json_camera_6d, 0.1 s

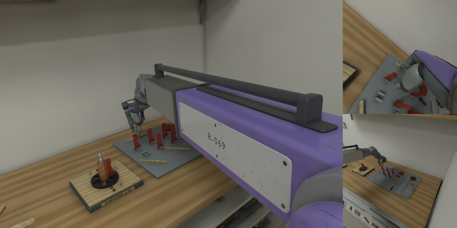R -139 65 950, 8 92 38, -60 -26 76, 7, tips 15 29 122, 15 66 123, 7 36 87, -9 31 79, -18 32 70. Base. Camera 498, -7 -93 -37
{"arm": {"position": [-0.139, 0.065, 0.950], "rotation": [-0.794, 0.284, -0.537, -0.603, -0.258, 0.755], "gripper": 0.007, "thumb": [0.015, 0.029, 0.122], "index": [0.015, 0.066, 0.123], "middle": [0.007, 0.036, 0.087], "ring": [-0.009, 0.031, 0.079], "little": [-0.018, 0.032, 0.070]}, "base": [0.000, 0.000, 0.000]}

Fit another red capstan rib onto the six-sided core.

{"arm": {"position": [-0.138, 0.078, 0.955], "rotation": [-0.790, 0.284, -0.544, -0.608, -0.248, 0.754], "gripper": 0.007, "thumb": [0.015, 0.029, 0.122], "index": [0.015, 0.066, 0.124], "middle": [0.007, 0.036, 0.087], "ring": [-0.009, 0.031, 0.078], "little": [-0.018, 0.032, 0.070]}, "base": [0.000, 0.000, 0.000]}
